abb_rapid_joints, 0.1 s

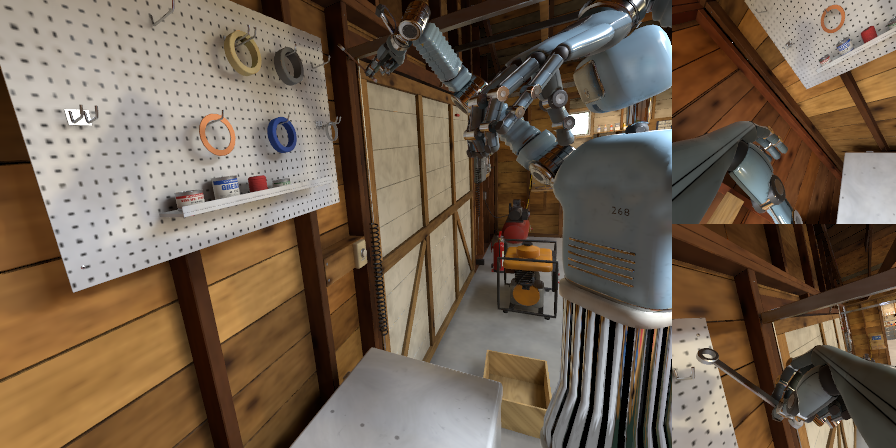R joints 143 70 -102 61 -145 112 -72, 427 -522 1101, 65 -49 -57, -46 -86 21, 5, tips 16 75 126, 25 97 127, 7 96 127, -10 64 58, -22 62 51. L joints 85 66 -22 110 74 -112 51, 470 193 826, 0 0 -100, -100 0 0, 108, tips 16 -23 126, 25 -155 127, 6 -155 127, -11 -156 122, -28 -156 103. Torso joints 756. Camera 798 557 834, -17 -96 -21, -97 20 -12
T_ROB_R: MoveAbsJ [143.4,70.4,-101.7,60.6,-145.2,111.8,-71.7], vmax, fine, tool0;
T_ROB_R: g_MoveTo 4.5;
T_ROB_R: Set_thumb [15.6,75.4,125.9];
T_ROB_R: Set_index [25.3,96.6,127.2];
T_ROB_R: Set_middle [7.2,96.2,126.7];
T_ROB_R: Set_ring [-9.6,64.2,57.7];
T_ROB_R: Set_little [-21.9,62.2,51.0];
T_ROB_L: MoveAbsJ [85.1,66.0,-22.0,109.9,73.6,-111.7,51.1], vmax, fine, tool0;
T_ROB_L: g_MoveTo 108.0;
T_ROB_L: Set_thumb [16.1,-22.9,126.4];
T_ROB_L: Set_index [24.9,-155.2,127.3];
T_ROB_L: Set_middle [6.5,-155.1,127.3];
T_ROB_L: Set_ring [-11.4,-155.8,122.5];
T_ROB_L: Set_little [-28.0,-155.7,103.1];
Set_torso [755.7];

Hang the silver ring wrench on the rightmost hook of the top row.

T_ROB_R: MoveAbsJ [142.7,69.9,-101.7,59.3,-145.1,110.9,-71.5], vmax, fine, tool0;
T_ROB_R: g_MoveTo 0.0;
T_ROB_R: Set_thumb [16.4,85.6,121.9];
T_ROB_R: Set_index [23.9,90.7,125.1];
T_ROB_R: Set_middle [6.1,89.1,124.8];
T_ROB_R: Set_ring [-9.8,64.6,57.6];
T_ROB_R: Set_little [-21.2,62.1,50.8];
T_ROB_L: MoveAbsJ [85.1,66.0,-22.1,109.7,73.5,-111.6,51.0], vmax, fine, tool0;
